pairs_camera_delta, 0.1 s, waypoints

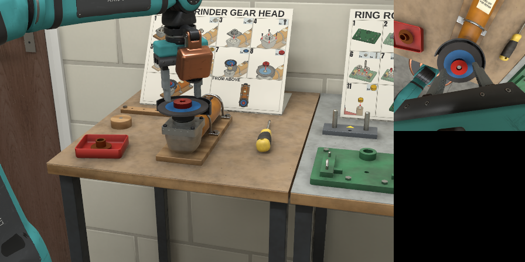R -32 -83 1213, 3 93 38, 94 -15 31, 60. Camera 532, -3 -93 -38

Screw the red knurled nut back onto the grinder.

position x=-1 y=-32 z=-13 rotation rx=-0.3 ry=-8.1 rz=-3.3
